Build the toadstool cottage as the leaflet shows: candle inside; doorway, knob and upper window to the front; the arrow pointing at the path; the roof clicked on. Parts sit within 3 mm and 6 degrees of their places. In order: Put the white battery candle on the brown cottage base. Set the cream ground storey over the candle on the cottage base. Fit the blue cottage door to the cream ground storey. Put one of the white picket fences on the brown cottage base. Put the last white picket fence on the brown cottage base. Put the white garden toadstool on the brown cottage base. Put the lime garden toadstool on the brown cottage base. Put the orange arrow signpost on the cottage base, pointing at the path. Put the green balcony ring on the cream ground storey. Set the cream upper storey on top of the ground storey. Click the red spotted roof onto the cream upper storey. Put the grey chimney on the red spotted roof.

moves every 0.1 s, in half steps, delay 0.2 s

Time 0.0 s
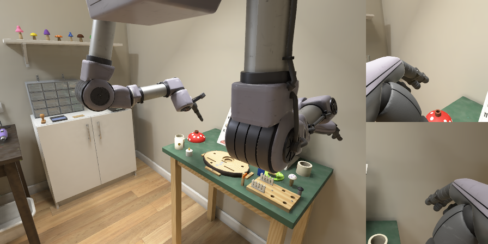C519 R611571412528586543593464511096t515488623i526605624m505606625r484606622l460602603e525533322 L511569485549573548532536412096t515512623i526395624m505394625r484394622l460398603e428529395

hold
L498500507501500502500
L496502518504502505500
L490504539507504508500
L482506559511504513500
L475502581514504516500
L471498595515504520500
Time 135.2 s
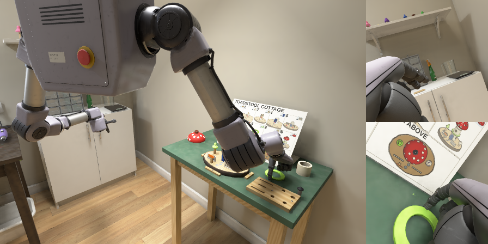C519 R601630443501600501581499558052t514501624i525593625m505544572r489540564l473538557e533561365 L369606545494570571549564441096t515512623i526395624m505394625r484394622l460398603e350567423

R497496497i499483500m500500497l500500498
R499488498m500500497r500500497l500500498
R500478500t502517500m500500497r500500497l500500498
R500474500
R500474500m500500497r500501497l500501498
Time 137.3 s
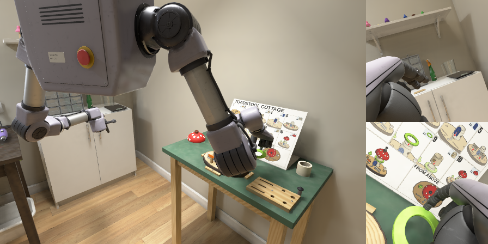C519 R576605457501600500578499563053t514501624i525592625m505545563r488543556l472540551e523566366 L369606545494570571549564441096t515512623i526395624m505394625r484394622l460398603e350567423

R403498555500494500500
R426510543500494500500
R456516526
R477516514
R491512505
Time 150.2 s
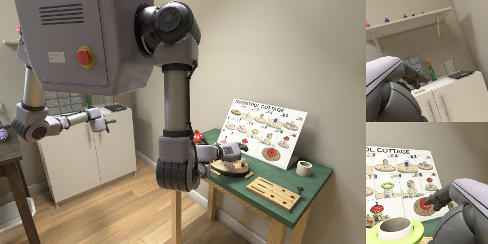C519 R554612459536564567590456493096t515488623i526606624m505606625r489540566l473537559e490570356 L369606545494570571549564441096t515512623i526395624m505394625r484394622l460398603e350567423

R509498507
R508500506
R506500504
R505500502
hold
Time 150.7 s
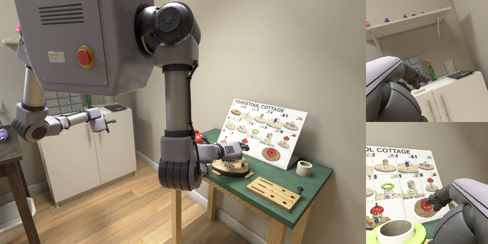C519 R556612461536564567590456493096t515488623i526606624m505606625r489540566l473537559e492571357 L369606545494570571549564441096t515512623i526395624m505394625r484394622l460398603e350567423

hold
hold
R497500499
R494496496
R490488491
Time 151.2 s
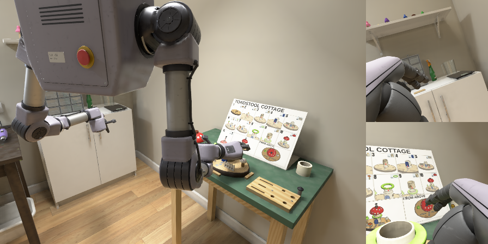C519 R557612461536564567590456493096t515488623i526606624m505606625r489540566l473537559e492571357 L369606545494570571549564441096t515512623i526395624m505394625r484394622l460398603e350567423

R487476488
R487466488
R488460489
R491466493
R494474496
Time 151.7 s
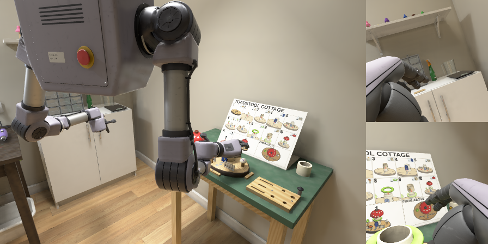C519 R554607459536565567590456493096t515488623i526606624m505606625r489540566l473537559e489570353 L369606545494570571549564441096t515512623i526395624m505394625r484394622l460398603e350567423

R497486499
hold
hold
R514494497498502501500t500507502i500498501m500498500
R530488494497504503500t500510502i499495501m500495500
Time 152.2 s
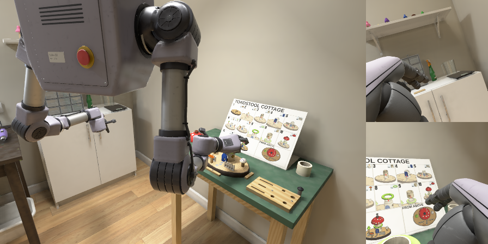C519 R553602458536564567590456493096t515488623i526606624m505606625r489540566l473537559e487569352 L369606545494570571549564441096t515512623i526395624m505394625r484394622l460398603e350567423

R557482489493506509500i499492501m500492500
R583480482490510514500t500506500i499490500m500490500
R609482477485514518500t500503500m500490500
R626488473482518521500t500503500i500496500m500495500
R636498472481518524500m500499500
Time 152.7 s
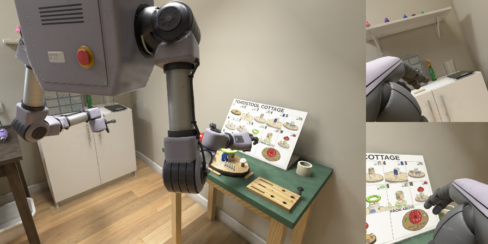C519 R569599454534572561593464490081t515499625i525594625m505595625r489540566l473537559e500569352 L369606545494570571549564441096t515512623i526395624m505394625r484394622l460398603e350567423

R634506470481518526500t500505500i500497500m500499500r500500499
R637510469479520526500t500500499i500498500r500500501
R638512471481520526500t500499500i500499500m500499500r500500501
R636516470483520525500t500504500i500497500m500496500r500500499
R635520468483518525500t500502500i500499500m500499500r500500499
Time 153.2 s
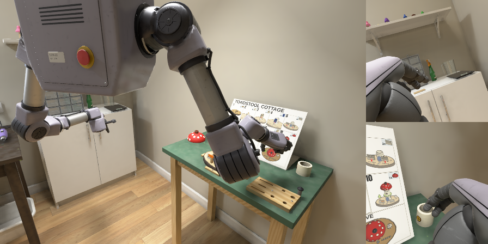C519 R603601445524586544597484480076t515501624i525591625m505592625r489540567l473537559e531559355 L369606545495570571549564441096t515512623i526395624m505394625r484394622l460398603e350567423

R620520473486516520500
R604518477489514517500t500499500r500500501
R574514483493508511500
R547510488496504506500
R523508492
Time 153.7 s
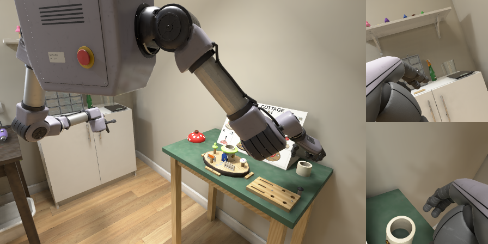C519 R630606438512593533595498470073t515503624i524590625m505591625r489540566l473537559e547552368 L369606545494570571549564441096t515512623i526395624m505394625r484394622l460398603e350567423

hold
R500500500499502498500
R500500500
hold
hold
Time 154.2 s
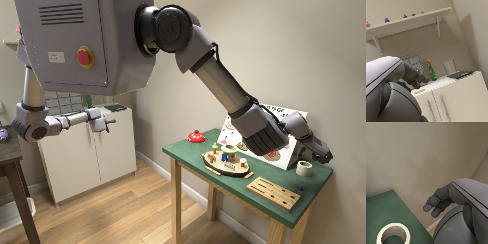C519 R633607437512594532595499468073t515503624i524590625m505591625r489540566l473537559e547552370 L369606545494570571549564441096t515512623i526395624m505394625r484394622l460398603e350567423

R502508506
R505516513
R507530525
R509540533
R511548537
R510550535
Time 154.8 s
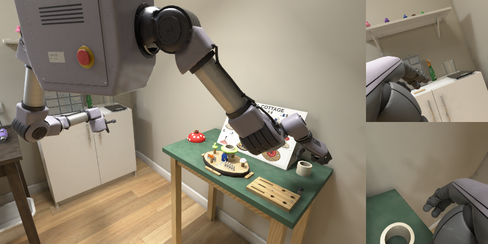C519 R635611441512594532595499468073t515503624i524590625m505591625r489540566l473537559e545554379 L369606545494570571549564441096t515512623i526395624m505394625r484394622l460398603e350567423

R507544527
R504532518
R503520509
R502514506
hold
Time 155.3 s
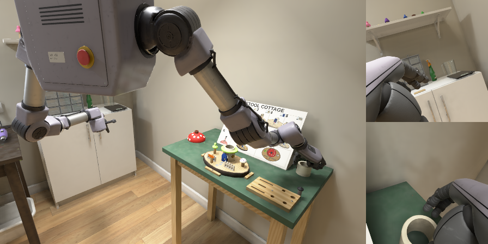C519 R637621447512594532595499468073t515503624i524590625m505591625r489540566l473537559e543555394 L369606545494570571549564441096t515512623i526395624m505394625r484394622l460398603e350567423

hold
hold
Rt500503500i500496500m500497500
Rt500507500i499493500m500493500
Rt500510500i499490500m500490500
Rt500511500i499489500m500489500
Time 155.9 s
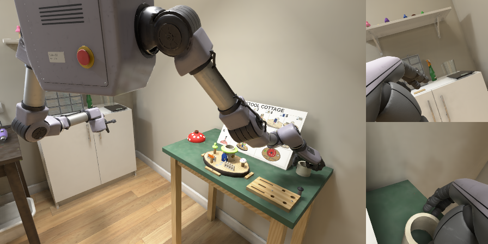C519 R637623448512594532595498468070t515504624i524588625m505590625r489540566l473537559e543554395 L369606545494570571549564441096t515512623i526395624m505394625r484394622l460398603e350567423

Rt500510500i500495500m500490500
Rt500498500i500499500m500499500
Rt500503500i500499500m500499500r500500499
R500496500t501508499i500496500m500498499r500500497l500500498
R500490500t501513499i500495500m500495499
R500482500t501511499r500500497l500500497
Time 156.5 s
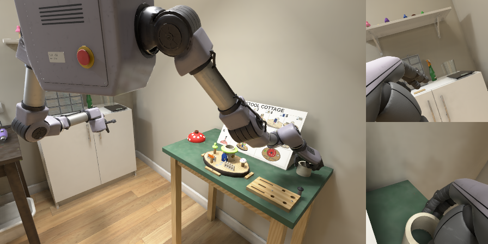C519 R637622448512594532595498468054t515511625i523580625m505580626r489540566l473537559e543554395 L369606545494570571549564441096t515512623i526395624m505394625r484394622l460398603e350567423

R499478498t501512499i499492499m500493499r500500497
R499476498r500500497l500500498
R500478500r500500497l500500498
R501482502r500500497l500500498
R500488500
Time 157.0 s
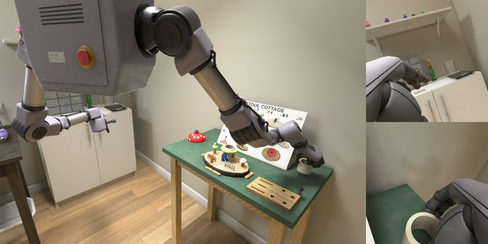C519 R637618448512594532595498468052t515513625i523579625m505579626r489540561l473537556e544555390 L369606545494570571549564441096t515512623i526395624m505394625r484394622l460398603e350567423

Ri500494499r500501497l500501498
hold
hold
R497488497500496500500r500501499l500501498
R491472493500492500500
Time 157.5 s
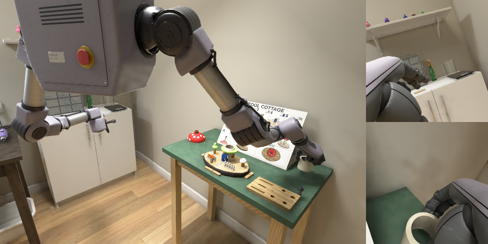C519 R637615448512594532595498468052t515513625i523579625m505579626r488541557l473538553e544554389 L369606545494570571549564441096t515512623i526395624m505394625r484394622l460398603e350567423

R478450486500480500500
R459436487500466500500
R432430492498450501500
R409434500498438501500
R390442513501432502500
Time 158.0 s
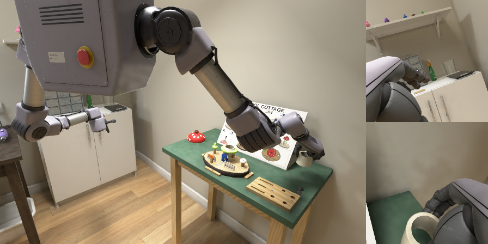C519 R630605446507594533599498485052t515513625i523579625m505579626r488542556l472539551e547551369 L369606545495570571549564441096t515512623i526395624m505394625r484394622l460398603e350567423

R380456520501428502500
R374468529499428503500
R372478534499430503500
R372484540501436502500
R373492544501440502500
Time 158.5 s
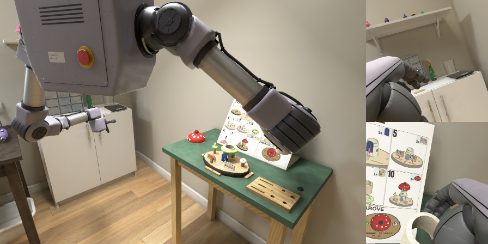C519 R601593450488595530590497542052t515513625i523579625m505579626r488542556l472539551e553537348 L369606545494570571549564441096t515512623i526395624m505394625r484394622l460398603e350567423

R373498548501442502500
R378506551501448502500
R387512552501458502500
R393518552501466502500
R416520544500478500500
